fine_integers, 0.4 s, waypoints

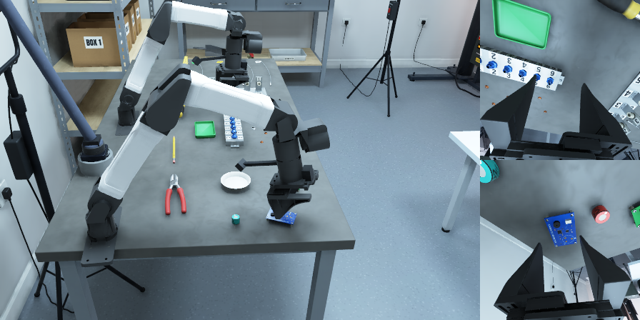R 496 -305 41, 22 -11 -97, 46 89 0, 63. L 397 294 112, -7 -2 -100, -5 100 -1, 75. Camera 282 -1070 667, 12 84 -53, 99 -13 1
49644,-30461,4112,6835,28183,-881,6300,39738,29419,11217,685,-30688,249,7500

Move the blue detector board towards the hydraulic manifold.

49500,-29906,1722,6828,28370,-838,6300,39738,29418,11217,684,-30688,249,7500
